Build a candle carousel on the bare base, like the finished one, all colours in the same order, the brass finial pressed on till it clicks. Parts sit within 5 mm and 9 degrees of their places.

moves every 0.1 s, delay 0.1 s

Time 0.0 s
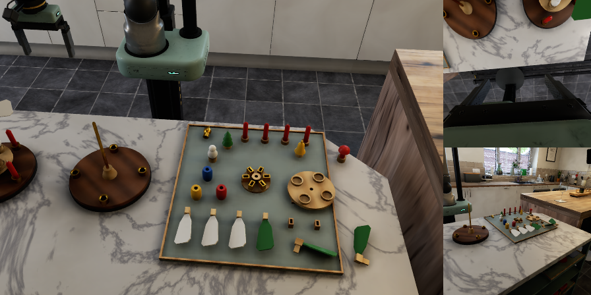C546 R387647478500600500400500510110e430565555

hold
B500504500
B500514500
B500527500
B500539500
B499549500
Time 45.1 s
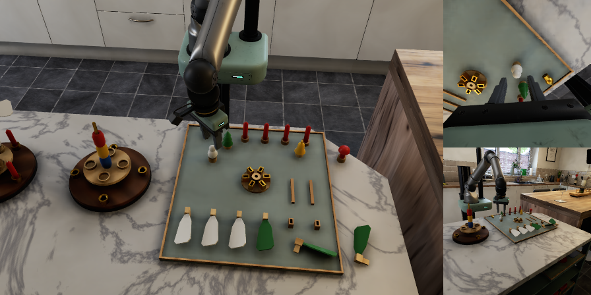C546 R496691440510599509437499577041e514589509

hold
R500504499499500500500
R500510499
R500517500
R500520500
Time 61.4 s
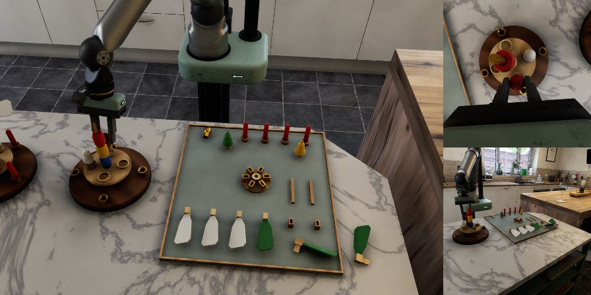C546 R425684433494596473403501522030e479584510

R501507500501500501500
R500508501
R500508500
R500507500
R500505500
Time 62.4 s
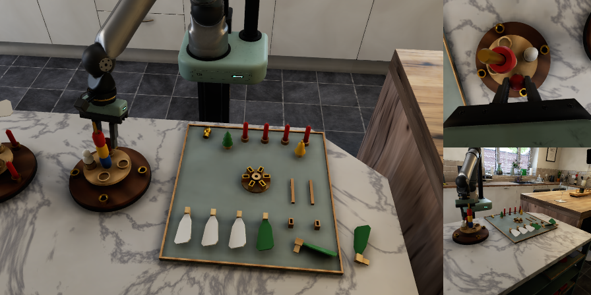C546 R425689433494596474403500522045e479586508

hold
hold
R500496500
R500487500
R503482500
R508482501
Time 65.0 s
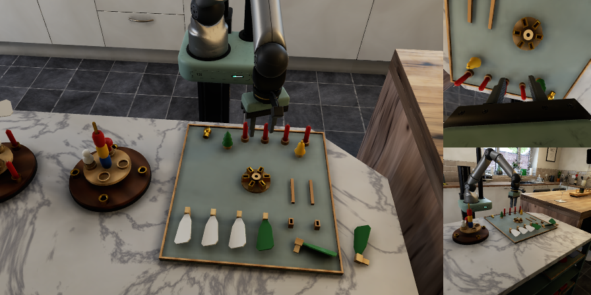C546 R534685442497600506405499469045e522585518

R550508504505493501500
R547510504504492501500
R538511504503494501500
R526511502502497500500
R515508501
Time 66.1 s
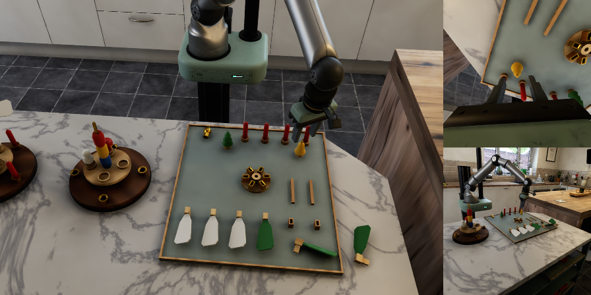C546 R558692445494599513409500459045e533594513

R498519500e506507497
R500522500
R501522500
R500521500
R500516500
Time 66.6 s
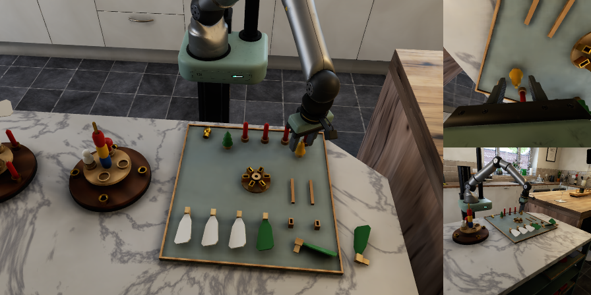C546 R558703444494599513409500459045e536599510

R500510500
R500504500
R500501500
hold
hold
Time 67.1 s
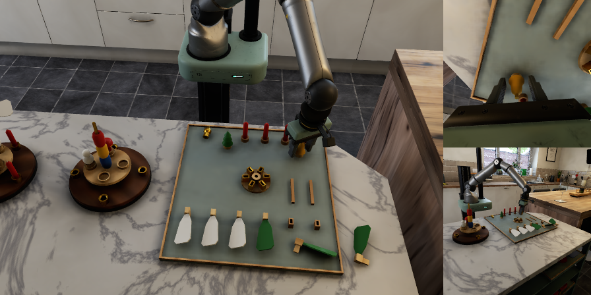C546 R558707444494599513409500459045e537600510

R500500500500499500460
R500500500500499500460
R500500500500500500460
hold
R500498500
R499490499
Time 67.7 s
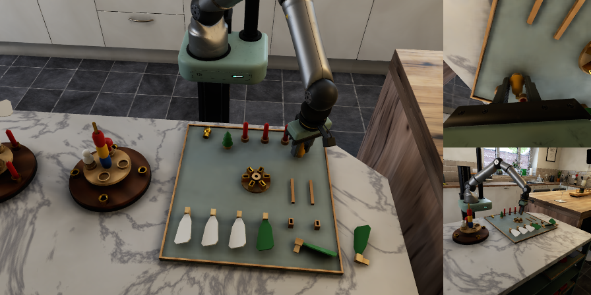C546 R558706444494599513409500458029e537600510

R496482499
R488477497
R478477495500499500500
R467479492
R459482490500499500500
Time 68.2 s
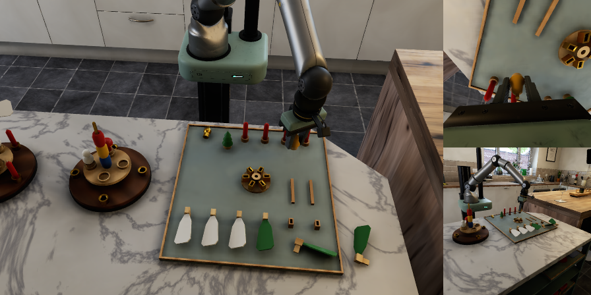C546 R548695442494599512410500457029e530594512

R454485489500498500500
R451488488
R450491487500499500500e482497494
R449493487501499500500
R450495488500498501500
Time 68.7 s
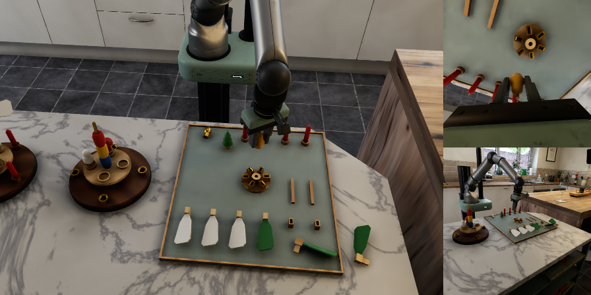C546 R521689435494599513411501455029e518590509

R449496487
R449496488500499500500
R449497487500499500500
R449497487500498500500
R450497488
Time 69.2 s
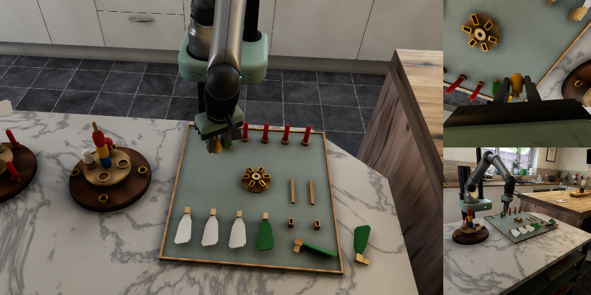C546 R493687428494599512412500452029e506592503

R449497488500499500500
R449497487e480510487
R449498487500499501500
R450498487499498501500
R449499488499498500500
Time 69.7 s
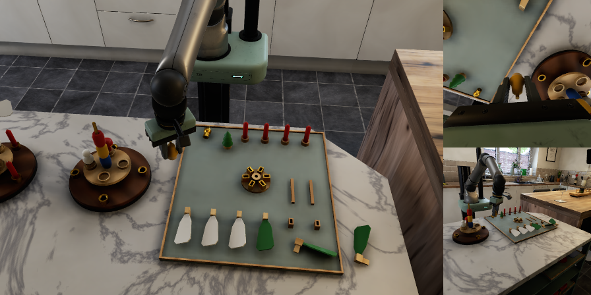C546 R464685421493599512413500450029e493597496

R449500488
R450501487500499500500
R450502487500498500500
R452504488
R457507490
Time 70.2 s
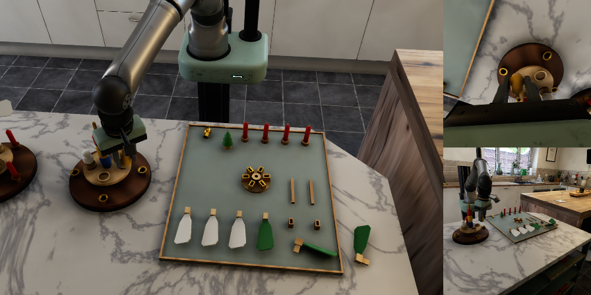C546 R436686415493599512415500448029e476609489

R469510492500499501500
R480511495
R491507498
hold
hold
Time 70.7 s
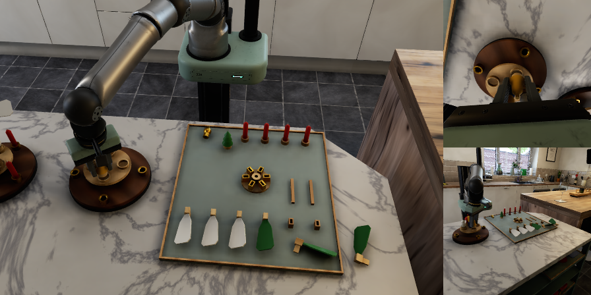C546 R426690412492599512415500447029e469617486

hold
hold
R500503500499500499500
R499506501499500498500
R499508501
R500508500
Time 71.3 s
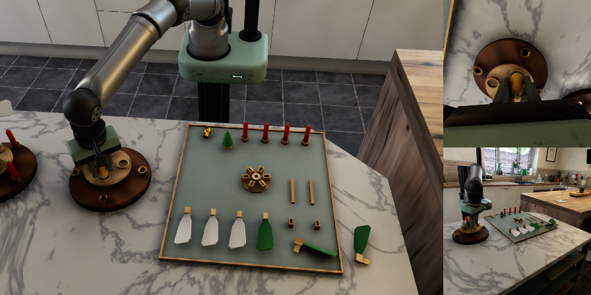C546 R426692413494599511415501447029e469617486

R500507500
R500504500
R500502500
hold
hold
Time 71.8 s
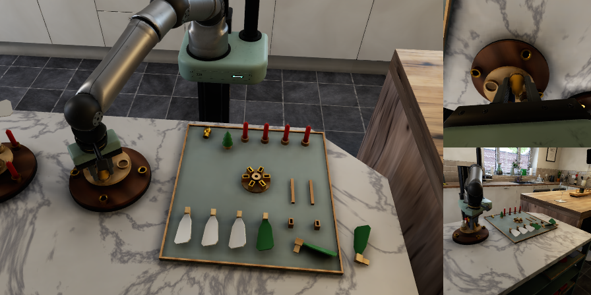C546 R426694413494599511415501447029e469618486

hold
R500500500500500500515
hold
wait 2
R500496500
R500487500
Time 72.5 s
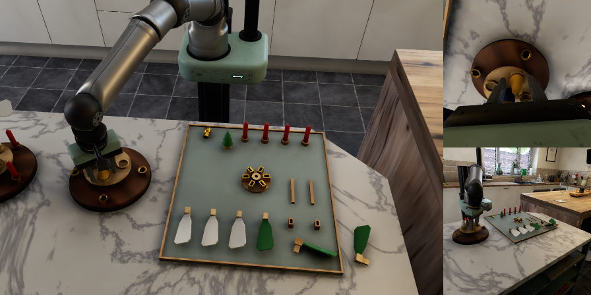C546 R426694413494599511415501447044e469618486

R500478500
R500472500
R506474503
R515479508501500500500e515482507
R528486514502499500500
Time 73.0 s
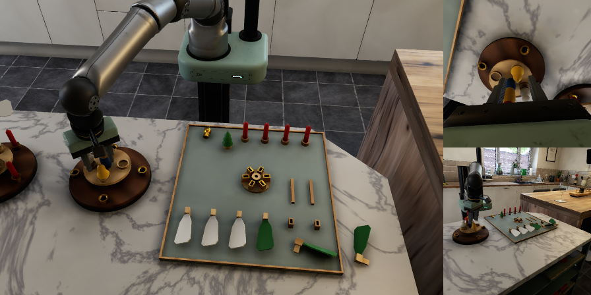C546 R428682414494599511415501447044e472611489

R539492518502498501500
R545496522502498502500
R547500523502497502500
R547503523502497501500
R547503523502498501500
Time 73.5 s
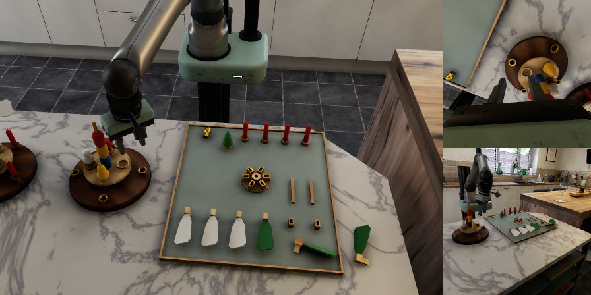C546 R451679425491599514417500444044e489594499

R547504523503498502500
R547505523503498502500
R546506523502498501500
R546506523502498501500e524489516
R546507523503497502500
